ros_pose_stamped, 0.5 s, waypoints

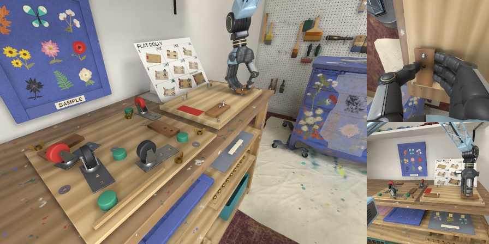R 489 -549 62, -20 6 -98, 95 -23 -21, 30, tips 0 -30 176, 30 22 177, 0 23 177, -30 24 177. Base. Camera 357 304 321, 42 -77 -48, -89 -46 -4
pose: {position: {x: 0.4888, y: -0.5492, z: 0.0624}, orientation: {x: -0.781, y: -0.616, z: 0.059, w: 0.087}}
gripper: {position: 0.0301}
thumb: {thumb_x: 0.0000, thumb_y: -0.0302, thumb_z: 0.1756}
index: {index_x: 0.0303, index_y: 0.0222, index_z: 0.1773}
middle: {middle_x: 0.0000, middle_y: 0.0232, middle_z: 0.1774}
ring: {ring_x: -0.0303, ring_y: 0.0242, ring_z: 0.1769}
base: {forward: 0.0000, left: 0.0000, turn_left: 0.000}

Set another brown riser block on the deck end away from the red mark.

pose: {position: {x: 0.4890, y: -0.5493, z: 0.0528}, orientation: {x: -0.781, y: -0.616, z: 0.059, w: 0.086}}
gripper: {position: 0.0155}
thumb: {thumb_x: 0.0000, thumb_y: -0.0084, thumb_z: 0.1680}
index: {index_x: 0.0303, index_y: 0.0126, index_z: 0.1745}
middle: {middle_x: 0.0000, middle_y: 0.0139, middle_z: 0.1748}
ring: {ring_x: -0.0303, ring_y: 0.0155, ring_z: 0.1744}
